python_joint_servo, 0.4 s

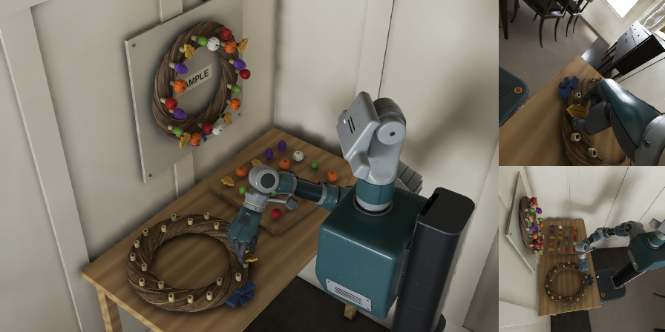R joints 20 33 -27 116 72 -88 -46, 396 -57 76, -1 4 -100, -3 100 4, 18, tips 15 24 124, 15 69 125, 6 44 66, -10 42 58, -22 41 53. Torso joints 654. Base. Camera -247 903 1317, 43 -65 -62, -83 -56 0
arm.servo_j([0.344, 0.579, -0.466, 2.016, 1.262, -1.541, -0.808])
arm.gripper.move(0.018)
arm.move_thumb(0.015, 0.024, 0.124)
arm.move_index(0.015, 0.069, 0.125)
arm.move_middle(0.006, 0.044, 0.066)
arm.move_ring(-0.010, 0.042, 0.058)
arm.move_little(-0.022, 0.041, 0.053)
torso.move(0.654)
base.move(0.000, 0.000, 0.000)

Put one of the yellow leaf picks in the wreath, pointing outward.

arm.servo_j([0.342, 0.580, -0.467, 2.015, 1.261, -1.538, -0.812])
arm.gripper.move(0.016)
arm.move_thumb(0.015, 0.023, 0.124)
arm.move_index(0.015, 0.068, 0.125)
arm.move_ring(-0.010, 0.041, 0.058)
arm.move_little(-0.021, 0.041, 0.053)
